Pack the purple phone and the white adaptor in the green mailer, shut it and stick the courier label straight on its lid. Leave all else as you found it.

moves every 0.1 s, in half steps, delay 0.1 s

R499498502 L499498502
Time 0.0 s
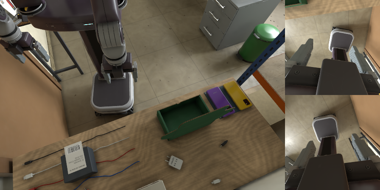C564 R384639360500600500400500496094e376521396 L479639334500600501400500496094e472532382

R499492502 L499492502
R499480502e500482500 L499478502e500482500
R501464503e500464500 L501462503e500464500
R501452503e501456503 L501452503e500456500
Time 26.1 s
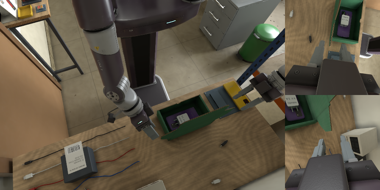C564 R510651283548581467522452415040e473541333 L592651311443579478464500593040e598552358

R515500495533490492500
R515500495533490492500
R514500497533490492500
R514500497533490492500
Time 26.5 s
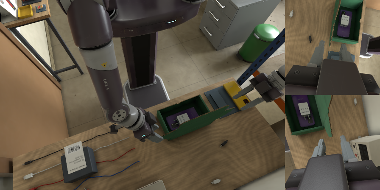C564 R513651282554584492526474407040e473544324 L592651311443579478464500593040e598552358

R512500496533490492500
R509498496527492493500
R508498498522494495500
R504498500512496496500
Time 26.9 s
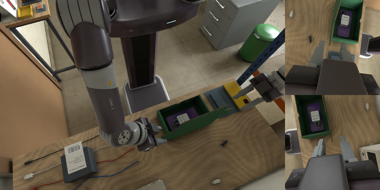C564 R516652281557581515532495406040e473553318 L592651311443579478464500593040e598552359

hold
hold
hold
R499498502500500500500
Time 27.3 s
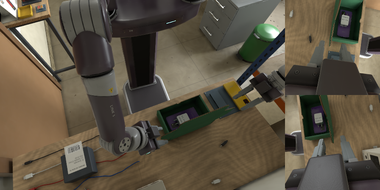C564 R517652281558579521534500406040e473556317 L592651311443579478464500593040e598552359

hold
L497498501
L497498501
R499498502
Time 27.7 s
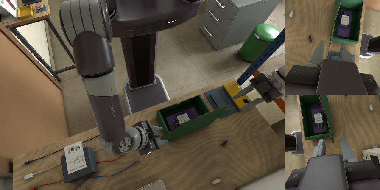C564 R517652281558579521534500406040e473557317 L592651311443579478464500593040e598552358

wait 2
R511508509 L487510494
R520520517500498500492 L475520487499500502492
R525528517 L469526486
R526528516500500500486 L470528488498500499492
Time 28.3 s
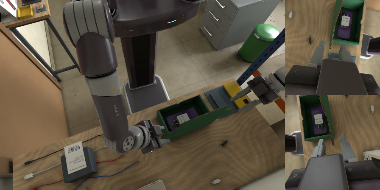C564 R519654282558579521535500406038e475558317 L590654310442579478464500593032e597554357

R520524513 L475526492
R514520508 L479520496
R509512505 L489510498
R502502504
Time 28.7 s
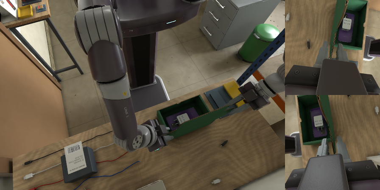C564 R524660284557579522535500406024e478562316 L584660307442579478464500593024e594558354

hold
L498498503
R496498502500500500476 L498498503500500500476
hold
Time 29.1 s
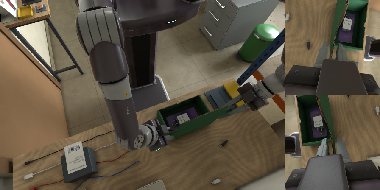C564 R524660285558579521535500406024e479562316 L584660307443579478464500593024e594558354

R499498502
hold
R499498502500502500500 L497500501500498500500
R498498503500508500500 L496500502500492500500
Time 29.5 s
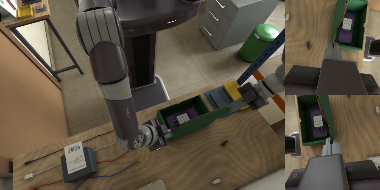C564 R524660285557579522535500406005e478562316 L584660307442579478464500593002e594558354

R499498506500516500500 L494500506500484500500
R499498509498526499500 L493500507500474500500
R499498513500532500500 L492500509500468500500
R499498513500534500500 L490500508500464500500
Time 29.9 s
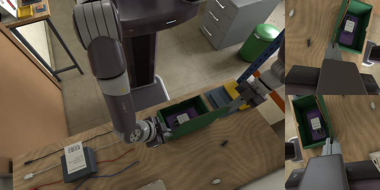C564 R524660285560579512520499402005e478559318 L584660308446579469451501587002e594555355

R501498514500536500500 L490500508500464500500
R501498514500536500500 L488500509502464501500
R502498515501536498500 L488500509502464501500
R503498514501536498500 L486500508502466501500
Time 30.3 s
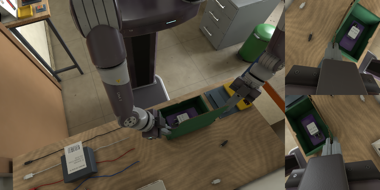C564 R524660288561579495493499400005e478553321 L583660309457578455429501570002e593550357

R505498515500534500500 L485500509502466501500
R505498515500534500500 L485500509502466501500
R506498513500534500500 L484500507502466501500
R506498513501536498500 L484498507500466500500
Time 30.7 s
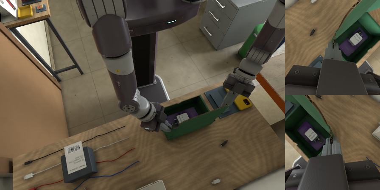C564 R524660290558579479467499406005e481550325 L581660311470579446413500549002e590547357

R506498513501534498500 L482498506500468500500
R509500512500534500500 L484500504499468502500
R509500512500534500500 L484500504499466502500
R511498513501534498500 L484500504499466502500
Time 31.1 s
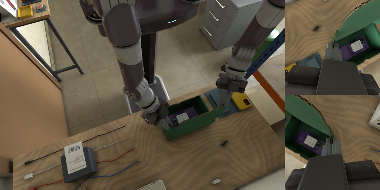C564 R525660291550579464442499418005e486548330 L579660312486579440403501523002e584546355

R511498513499532497500 L482500503497468501500
R512500515498532496500 L482500503497468501500
R512500515497532498500 L481500505495468501500
R512500515495530497500 L481500505493470500500
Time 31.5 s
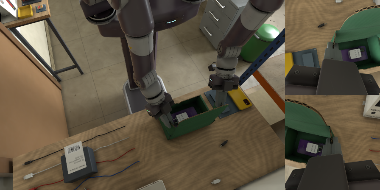C564 R526661293539578451422499437005e492548337 L577660313504578437400501496002e575546352

R513500517493530493500 L480502506490472501500
R512502519489528491500 L478504505488472500500
R512504519485526491500 L477506507484474500500
R509506520481520489500 L477508511480480497500
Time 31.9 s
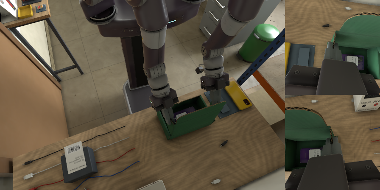C564 R527661296528574439410499456005e501550343 L575661314519573435404501473002e564549348

R507510523478514486500 L478510517477486495500
R506514525473506486500 L480514518472492492500e457574474
R505516526469500486500 L481518519470498491500
R502518527468498487500 L481520519470502488500
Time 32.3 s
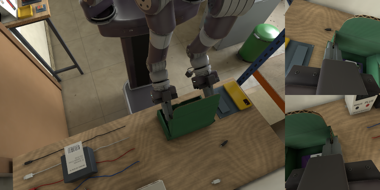C564 R526664300524557421404501471005e508560348 L572664318534556424409498458002e553562344

R502520527467496489500 L480520521470504488500
R504522524467494489500 L481522519471506487500
R504524521466492486500 L482522517470506484500
R504524521468492487500 L482524515472506485500
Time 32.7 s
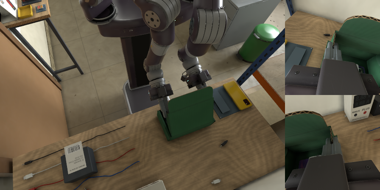C564 R524668305527533410404503472005e513578353 L571668322539532413409496458002e546584343

R505522519470494491500 L484522511475504487500
R508516517475494494500 L483516508482506491500
R509510515482494496500 L485510505488506493500
R510504511 L486504501
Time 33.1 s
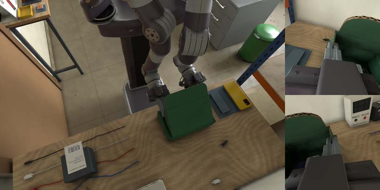C564 R523673307529514405404505471002e513595358 L570673325541511409409494459002e542603348

R512500507495494501500
hold
hold
L486496496505506496528
hold
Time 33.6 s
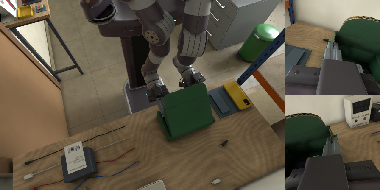C564 R523673308529512405404506471002e513598359 L570673325541509409409494459002e542606349

hold
hold
L493490512500506500500
L487478529500514500500
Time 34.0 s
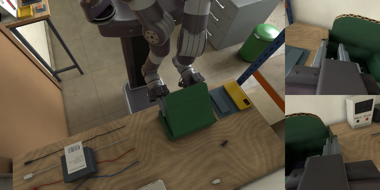C564 R524673308531511406405504469002e513599359 L568673325539510409408496460030e541605349

L490470539502522497504
L499466539506528494500
L512468533511530493500
R499498502 L528472519514530492500
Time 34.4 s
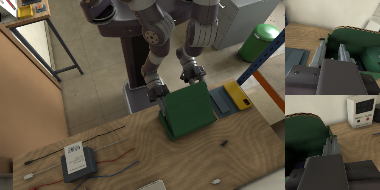C564 R525673308532511406405504468002e513599359 L567668331526513404404498473034e552599357

L536476510518530490500
L536476510519532488500
L533476508517532487500
Re503502499 L530478504518532490500e563412588
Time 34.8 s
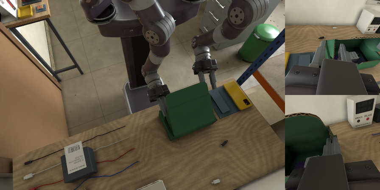C564 R525673308532511406405504468002e513599359 L573663334507525403400506495034e586587367

L526482500520530494504
L520486491522526502500
L514492478523522512500
L507494469524518519500
